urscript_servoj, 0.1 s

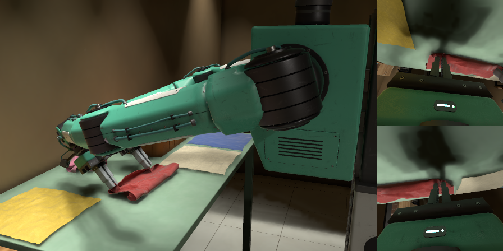R joints 76 25 -98 60 -70 106 -145, 591 -213 27, -67 0 -74, 0 -100 -1, 8. L joints 73 -4 -88 35 104 -108 43, 608 -21 29, -64 -1 -77, 2 -100 0, 6. Torso joints 633. Base. Camera -11 852 489, 37 -89 -26, -92 -38 -1
servoj([1.3288, 0.4414, -1.7043, 1.0418, -1.2250, 1.8537, -2.5266]) # right
rq_move(236) # right
servoj([1.2685, -0.0739, -1.5381, 0.6133, 1.8079, -1.8814, 0.7473]) # left
rq_move(240) # left
set_torso([0.633])
set_base([0.000, 0.000, 0.0000])

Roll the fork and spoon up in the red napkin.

servoj([1.3237, 0.4302, -1.7076, 1.0211, -1.2280, 1.8581, -2.5338]) # right
rq_move(227) # right
servoj([1.2656, -0.0883, -1.5433, 0.5826, 1.7964, -1.8794, 0.7313]) # left
rq_move(205) # left
set_base([0.000, 0.000, -0.0002])
